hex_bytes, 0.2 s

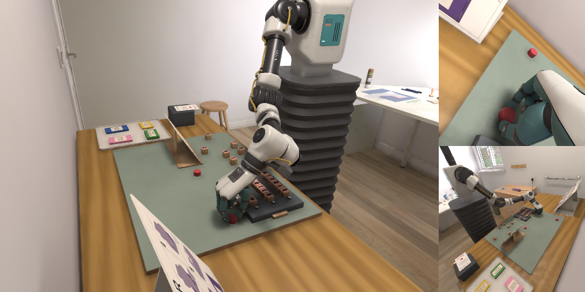R 43 503 603, 0 100 0, -91 0 -42, 10, tips 15 28 124, 16 63 125, 6 44 72, -10 40 64, -21 39 58. Base. Camera 534, 1 44 90, 100 -2 0

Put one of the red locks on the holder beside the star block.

7FF7FD78E800800800FFF80080080080080D8068018027E28018007E580080D7EA800800800
